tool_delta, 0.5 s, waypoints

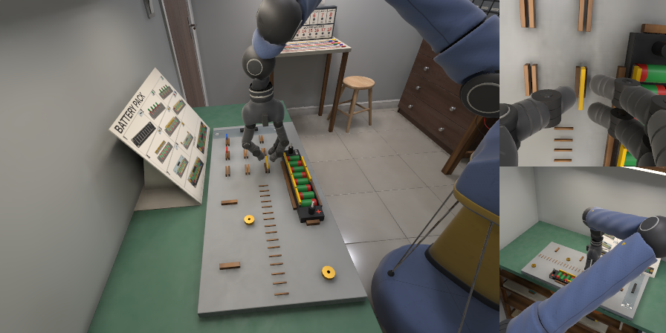R 29 426 570, 6 100 1, 99 -6 8, 12, tips 0 -18 176, 15 16 178, -15 16 178. Base. Camera 1332, -3 64 77, 100 5 0

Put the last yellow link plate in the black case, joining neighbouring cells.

R500498517500500501499t500501500i500500500m500500500 B500500500
